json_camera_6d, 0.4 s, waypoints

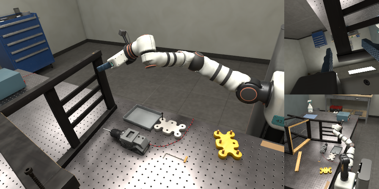R -137 -156 864, -74 18 65, -49 53 -69, 81. Camera 627, -10 -82 -56
{"arm": {"position": [-0.137, -0.156, 0.864], "rotation": [0.470, 0.828, 0.306, -0.487, 0.533, -0.692], "gripper": 0.081}}

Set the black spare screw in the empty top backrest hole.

{"arm": {"position": [-0.148, -0.173, 0.865], "rotation": [0.425, 0.832, 0.358, -0.463, 0.539, -0.703], "gripper": 0.081}}
